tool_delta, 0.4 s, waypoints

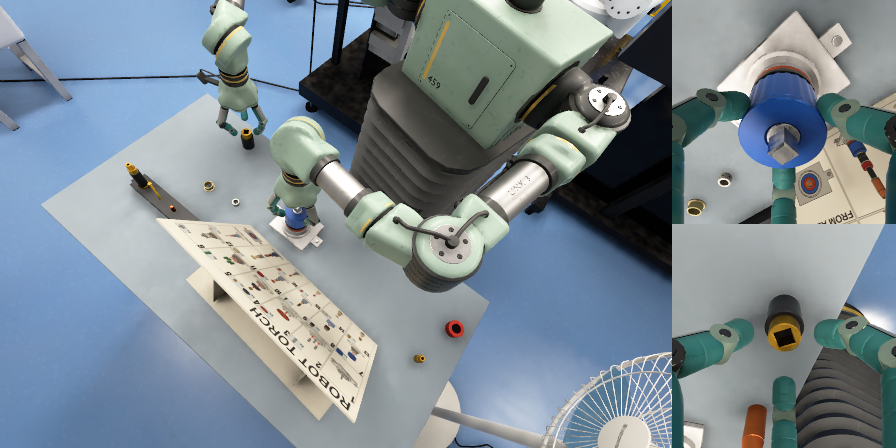R -162 663 580, 0 100 0, 77 0 64, 47, tips 0 -31 146, 27 16 146, -28 16 147. L -11 652 333, 0 100 0, 65 0 -76, 52, tips 0 33 147, 30 -16 146, -30 -17 146. Base. Camera 744, 11 90 42, 99 -12 0

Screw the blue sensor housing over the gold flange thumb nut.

R500500500500500500499t500500500i500500500m500500500 L498500502500500629485t500485495i482512493m518513493 B500500500
